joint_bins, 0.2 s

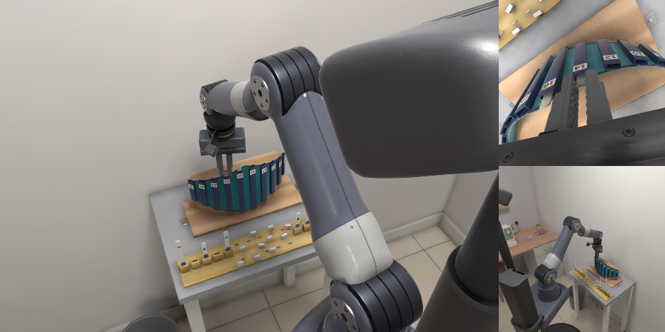R joints 16 50 69 1 62 25, 577 -144 197, -1 2 -100, 67 74 1, 11. Torso joints 584. Base. Camera -66 370 976, 53 -50 -68, -71 -70 -4

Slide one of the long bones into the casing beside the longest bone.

128 128 128 128 128 128 1 128 128 128 128
